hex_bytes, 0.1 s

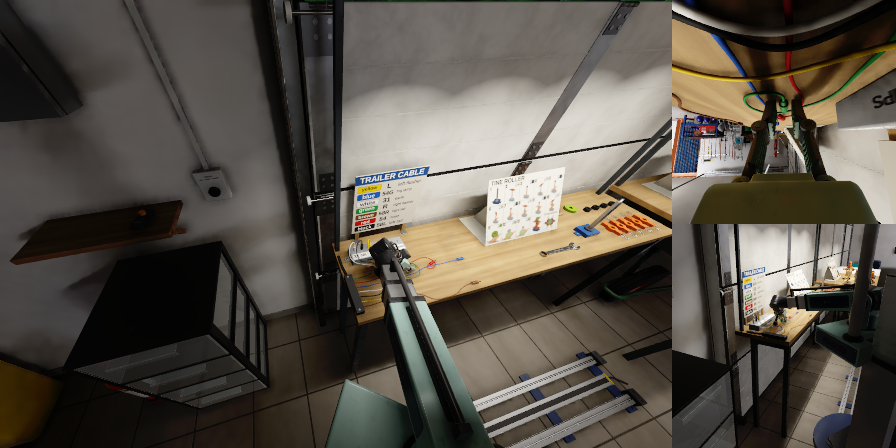R 308 787 539, 64 74 21, -31 0 95, 19. Base. Camera 807, 0 71 71, 100 0 0

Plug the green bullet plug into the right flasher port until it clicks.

800800800800800800FD1800800800
